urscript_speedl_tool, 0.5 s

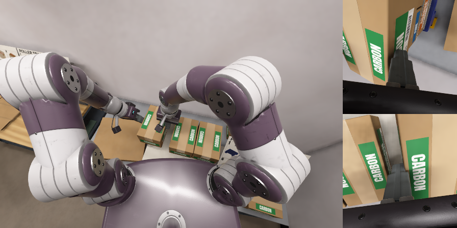R -16 594 304, -6 100 0, -97 -6 25, 0. L -145 601 337, 50 86 10, -83 44 34, 0. Base. Head 0 58. Camera 1004, 0 85 53, 100 0 0

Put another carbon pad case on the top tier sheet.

speedl(in_tool([-0.001, -0.006, 0.064, 0.00, 0.01, 0.01]), a=5) # right
rq_move(255) # right
speedl(in_tool([0.017, 0.028, 0.055, 0.00, 0.00, 0.00]), a=5) # left
rq_move(255) # left
set_base([0.000, 0.000, 0.000])
set_head([0.00, 0.00])
